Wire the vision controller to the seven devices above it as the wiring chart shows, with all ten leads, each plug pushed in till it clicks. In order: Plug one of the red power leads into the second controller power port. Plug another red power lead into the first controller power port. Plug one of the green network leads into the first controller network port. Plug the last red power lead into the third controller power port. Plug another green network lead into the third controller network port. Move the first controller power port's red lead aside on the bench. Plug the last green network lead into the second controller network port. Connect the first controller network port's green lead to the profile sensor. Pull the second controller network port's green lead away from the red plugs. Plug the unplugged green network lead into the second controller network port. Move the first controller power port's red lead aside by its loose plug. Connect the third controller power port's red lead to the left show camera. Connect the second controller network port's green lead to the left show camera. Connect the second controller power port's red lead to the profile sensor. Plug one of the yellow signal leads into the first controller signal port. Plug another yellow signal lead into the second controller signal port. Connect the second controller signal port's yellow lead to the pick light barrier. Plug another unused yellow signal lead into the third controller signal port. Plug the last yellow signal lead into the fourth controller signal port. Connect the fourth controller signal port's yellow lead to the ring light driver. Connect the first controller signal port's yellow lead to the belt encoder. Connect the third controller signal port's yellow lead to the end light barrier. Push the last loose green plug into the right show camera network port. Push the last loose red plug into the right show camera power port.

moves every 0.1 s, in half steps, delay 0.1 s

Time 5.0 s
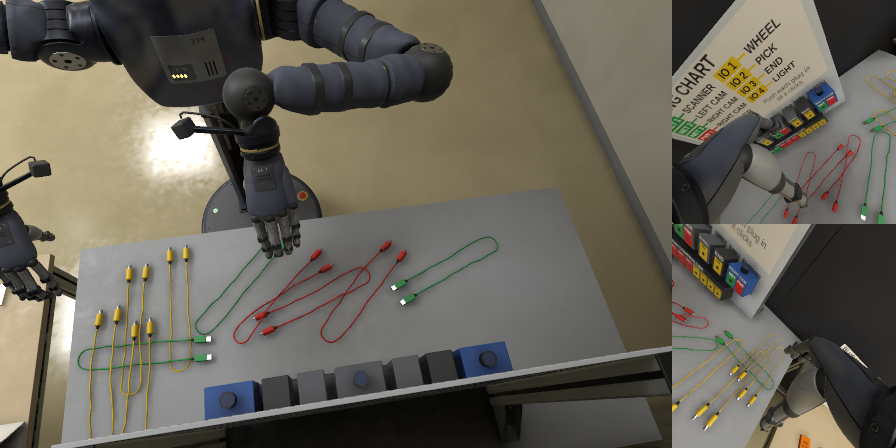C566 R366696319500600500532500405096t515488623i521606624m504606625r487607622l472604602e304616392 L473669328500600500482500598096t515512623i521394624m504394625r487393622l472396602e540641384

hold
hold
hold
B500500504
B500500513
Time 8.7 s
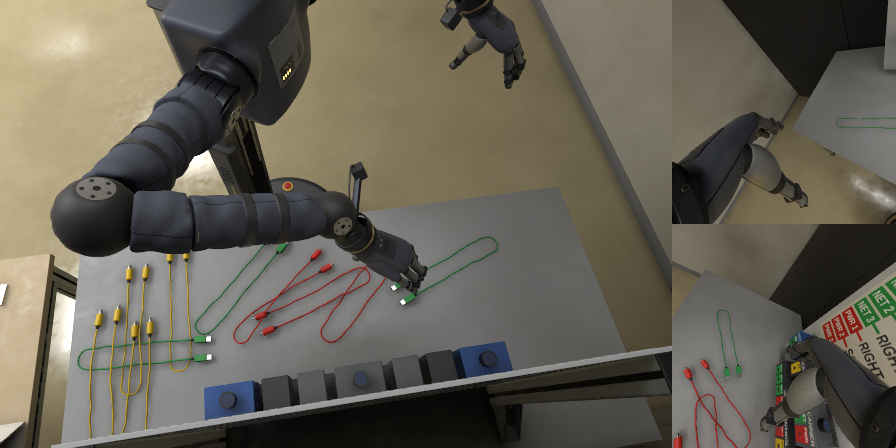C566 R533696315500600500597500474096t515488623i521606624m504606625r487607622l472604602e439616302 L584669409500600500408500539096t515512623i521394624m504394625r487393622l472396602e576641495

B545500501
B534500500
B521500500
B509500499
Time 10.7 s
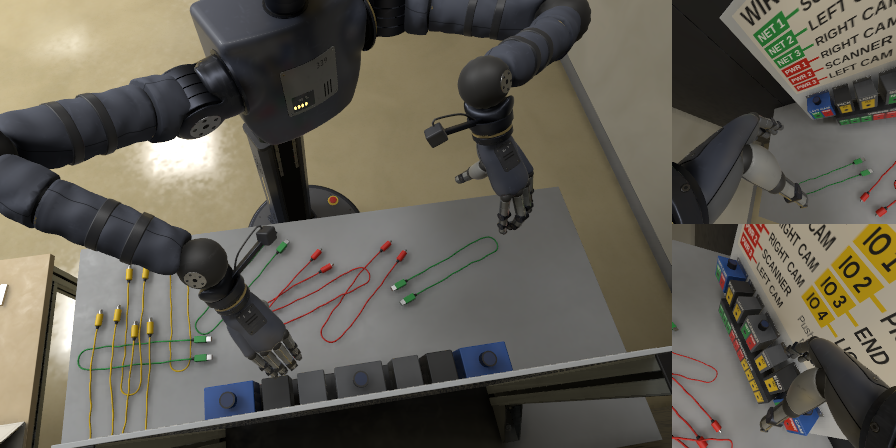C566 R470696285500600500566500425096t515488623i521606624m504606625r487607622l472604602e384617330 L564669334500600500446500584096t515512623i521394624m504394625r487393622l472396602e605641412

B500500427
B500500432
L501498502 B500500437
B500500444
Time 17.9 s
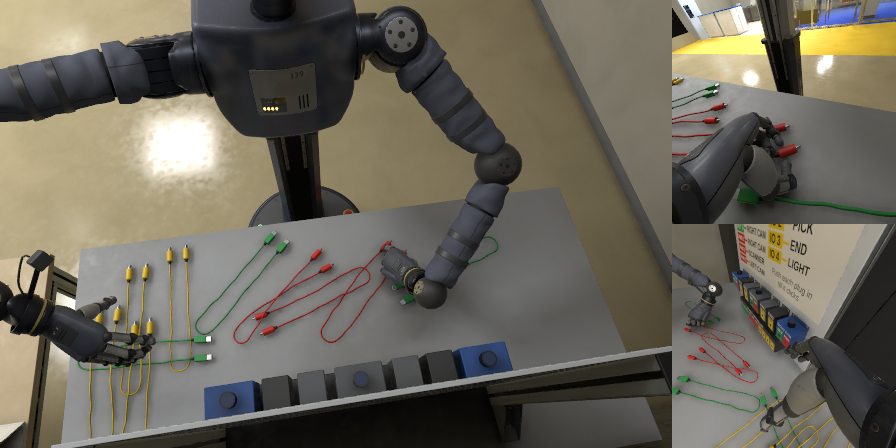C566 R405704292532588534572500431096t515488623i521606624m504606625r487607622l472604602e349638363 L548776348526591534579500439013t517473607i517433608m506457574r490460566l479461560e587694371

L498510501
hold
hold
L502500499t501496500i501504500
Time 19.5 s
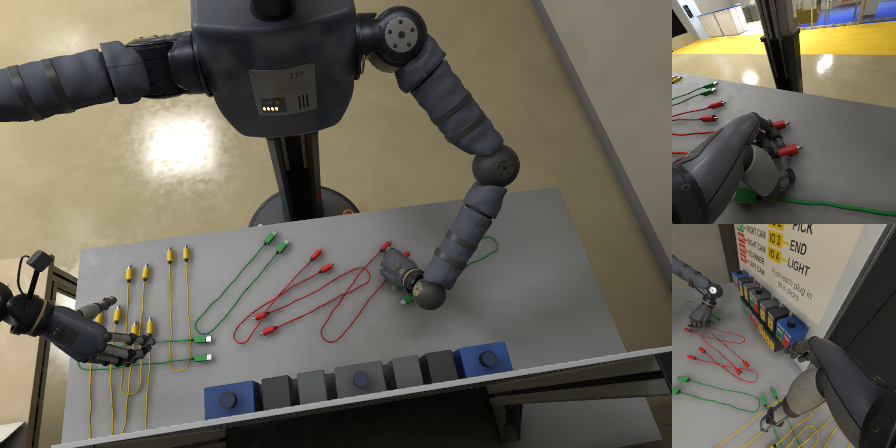C566 R405704292533588534572500431096t515488623i521606624m504606625r487607622l472604602e349638363 L548776348526591534579500439002t518466606i519442607m506456569r490460562l479460556e588693371

L500456500i502512494m500500497r500500497l500500498
L500452500
L500468500m500500497r500499498l500499498
hold
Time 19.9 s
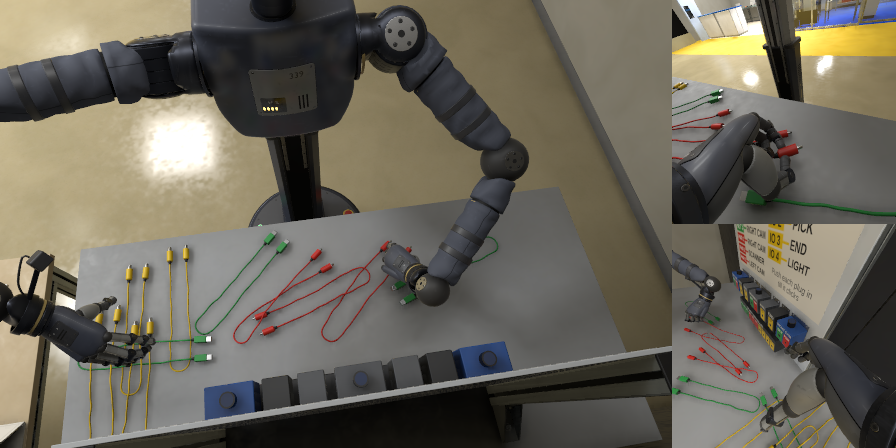C566 R405704292533588534572500431096t515488623i521606624m504606625r487607622l472604602e349638363 L548767348526591533579500439002t518466606i518442608m506456566r491460559l479460553e591689372

hold
Lm500499498r499499499l500499499
R500500500 L499498498499498498500
L494486492499492498500
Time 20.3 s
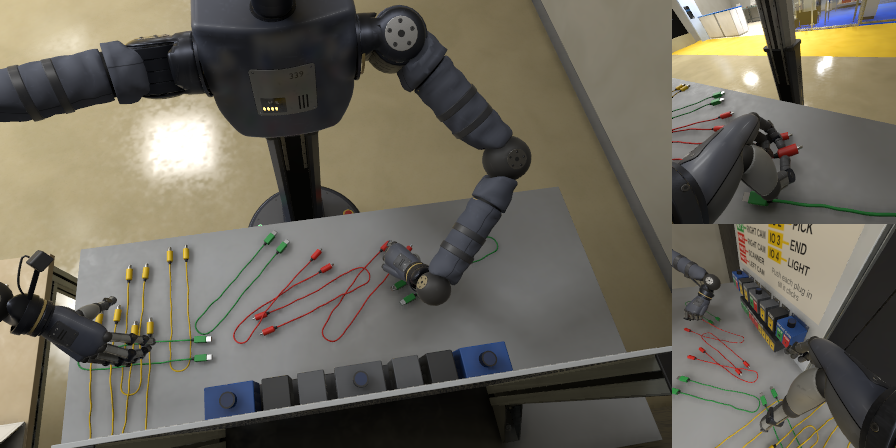C566 R405704292533588534572500431096t515488623i521606624m504606625r487607622l472604602e349638363 L548766348526591534580500439003t518466606i518442608m506456563r490459557l478458552e591689372

L491474481499484498500m500499500r500499499
L490470480498474497500
L491474481496466495500e516482508
L493478483498464494500
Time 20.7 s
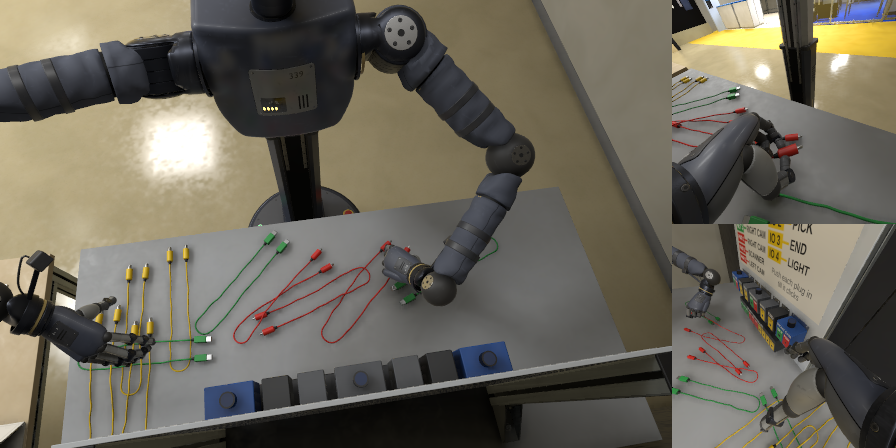C566 R405704292533588534572500431096t515488623i521606624m504606625r487607622l472604602e349638363 L546760344522591536589496455003t518466606i518442608m506455563r490458556l478458551e593686373

L494480485499462496500
L495480486498462497500
L495482486498464494500
L494482485498464494500
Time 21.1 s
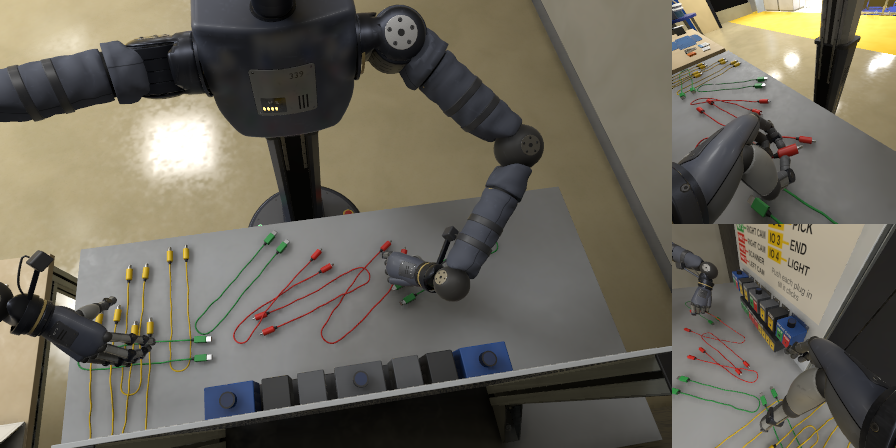C566 R405704292533588534572500431096t515488623i521606624m504606625r487607622l472604602e349638363 L545757341515590540598493479003t518466606i518442608m506455563r490458556l478458551e596684376

L494480485499462496500
L494482485499462496500
L492484486501464494500
L494484485501464494500e514482512
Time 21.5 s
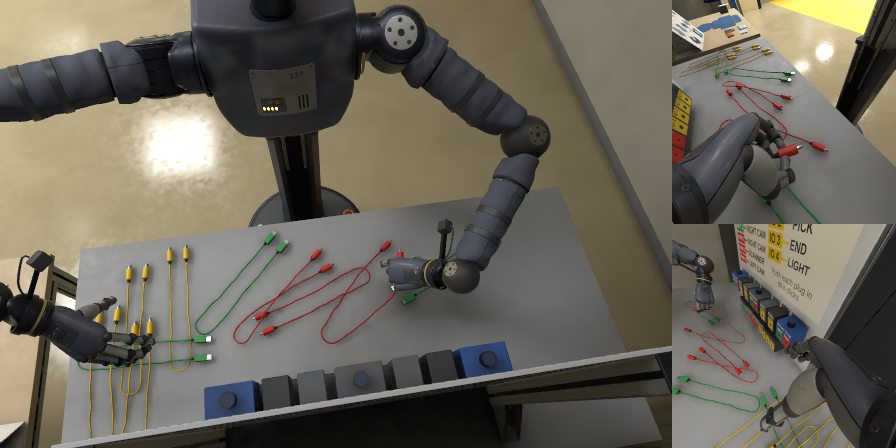C566 R405704292533588534572500431096t515488623i521606624m504606625r487607622l472604602e349638363 L543752338506590544599488511003t518466606i518442608m506455563r490458556l478458551e600682381

L493484483501462494500
L493484483501462494500
L491486484502464496500
L491486481502464496500
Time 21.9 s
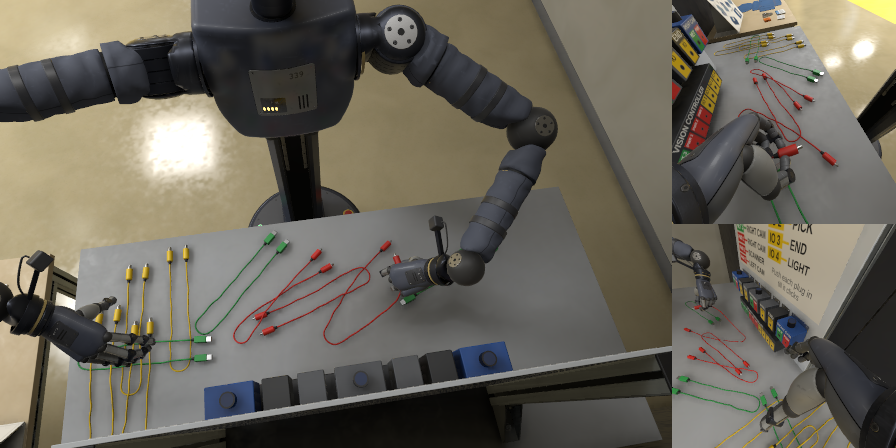C566 R405704292533588534572500431096t515488623i521606624m504606625r487607622l472604602e349638363 L541749334499589545592484535003t518466606i518442608m506455563r490458556l478458551e602679383

L493488480502462496500
L493490480502462496500
L490492480504464495500
L489492481504464495500
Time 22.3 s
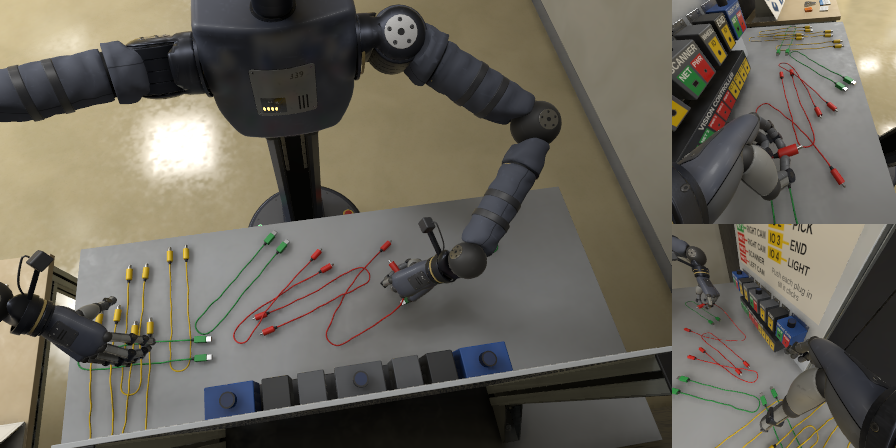C566 R405704292533588534572500431096t515488623i521606624m504606625r487607622l472604602e349638363 L538746329487588545576479562003t518466606i518442608m506455563r490458556l478458551e604677385

L490492480502462496500
L490494480503462498500
L490496480505464496500
L491496481505464496500e501488494
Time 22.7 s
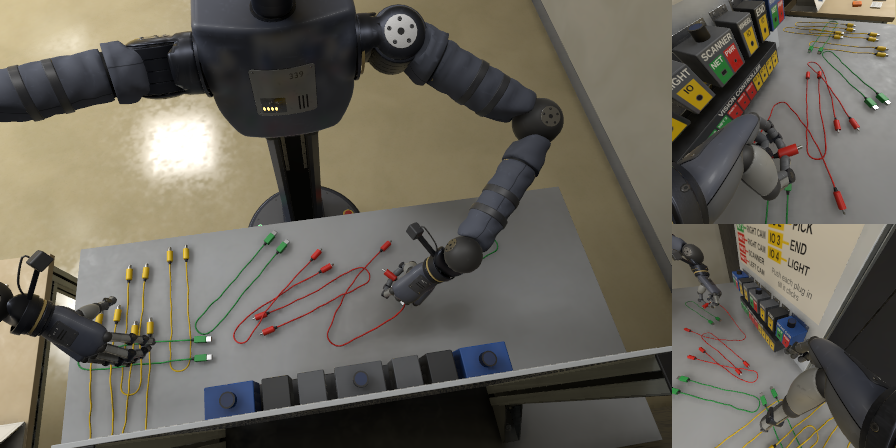C566 R405704292533588534572500431096t515488623i521606624m504606625r487607622l472604602e349638363 L535745325478588543555475580003t518466606i518442608m506455563r490458556l478458551e604676386

L490496480505462496500
L490498480505462496500
L489498481504464499500
L490498480504462499500
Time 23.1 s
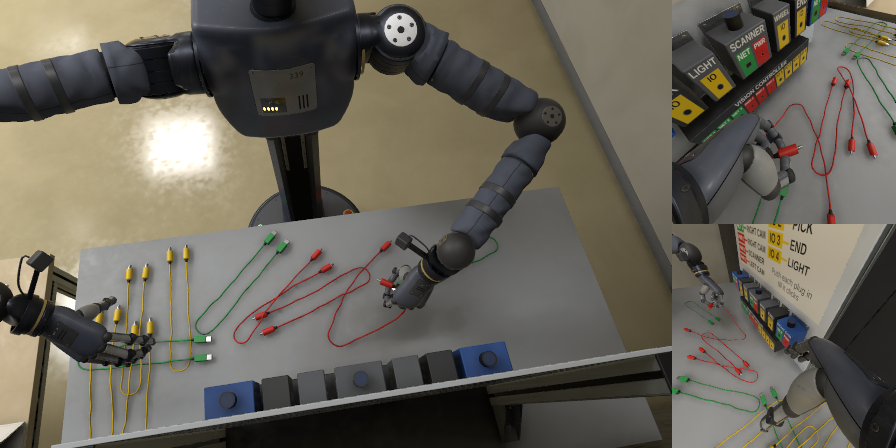C566 R405704292533588534572500431096t515488623i521606624m504606625r487607622l472604602e349638363 L533745320468587538530471591003t518466606i518442608m506455563r490458556l478458551e604675385

L490500480506462498500
L489500481506464498500
L489500481504464499500
L490502480506462501500
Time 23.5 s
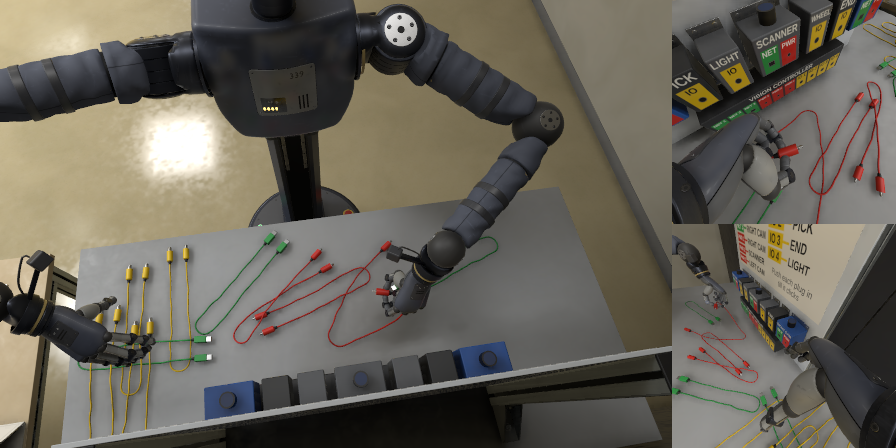C566 R405704292533588534572500431096t515488623i521606624m504606625r487607622l472604602e349638363 L530745316460586532507467594003t518466606i518442608m506455563r490458556l478458551e603676383

L490502480506462501500
L489502481506462501500
L490504483506462501500
L489504481506464501500
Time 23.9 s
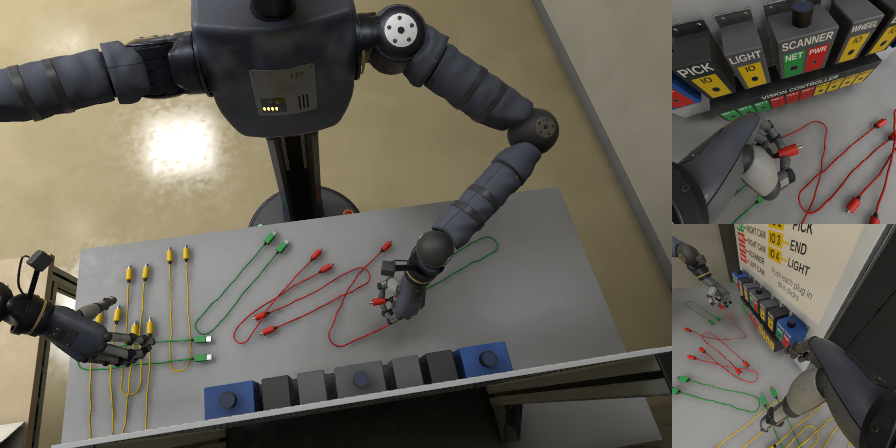C566 R405704292533588534572500431096t515488623i521606624m504606625r487607622l472604602e349638363 L528745311450584522476463590003t518466606i518442608m506455563r490458556l478458551e601678380

L489504481506464501500e486508481
L490506483506462501500
L490506483505462504500
L489506481505462504500
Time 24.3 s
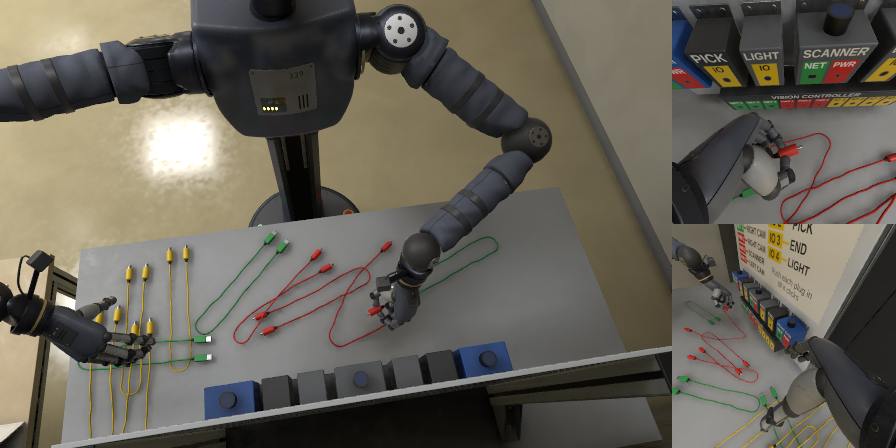C566 R405704292533588534572500431096t515488623i521606624m504606625r487607622l472604602e349638363 L525746307445583512456459580003t518466606i518442608m506455563r490458556l478458551e599680377

L490508483504462502500
L488508484504464502500
L488510484504464505500
L490512483504462505500e480516483
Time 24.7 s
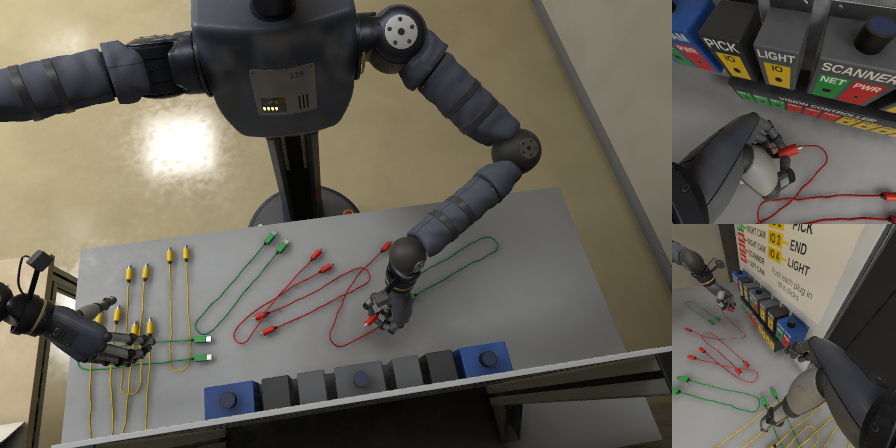C566 R405704292533588534572500431096t515488623i521606624m504606625r487607622l472604602e349638363 L522748302441581496434455560003t518466606i518442608m506455563r490458556l478458551e593686373

L491512484504462505500e479514481
L489512485504464505500
L489514485504464505500
L488514487502462503500
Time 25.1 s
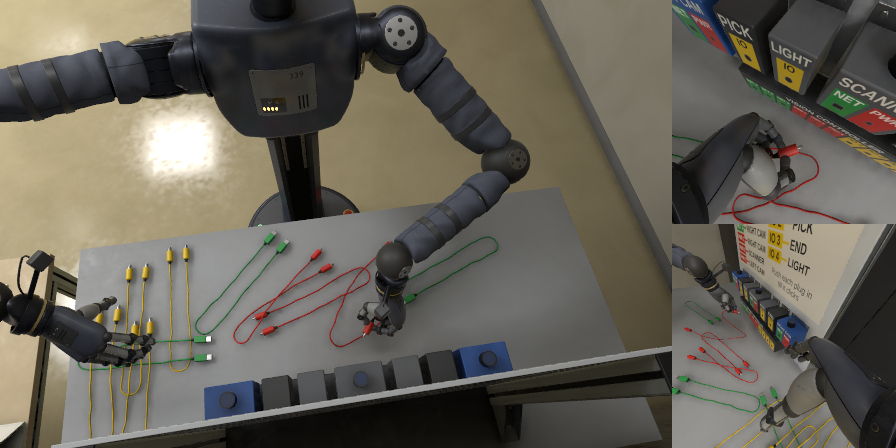C566 R405704292533588534572500431096t515488623i521606624m504606625r487607622l472604602e349638363 L520751298441579482422450538003t518466606i518442608m506455563r490458556l478458551e588690369

L491516487502462503500
L491516487502464506500
L491518487502464506500
L489518488501462504500e471518487
